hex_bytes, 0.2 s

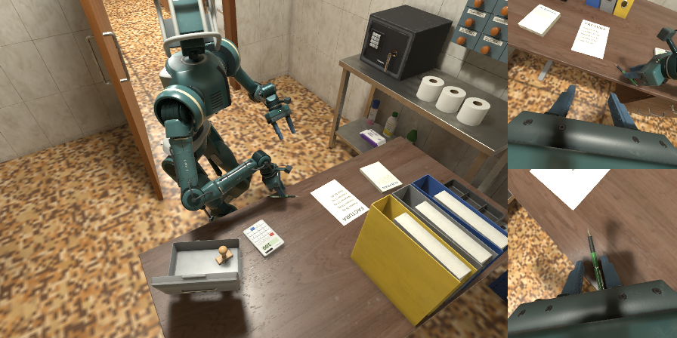R 98 1011 863, 43 90 -1, -3 0 -100, 32. L 126 869 1081, 40 74 -54, -81 0 -59, 60. Camera 1778, -2 71 70, 100 3 0

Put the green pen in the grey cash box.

80980A844800800800B5B800800800800800800737
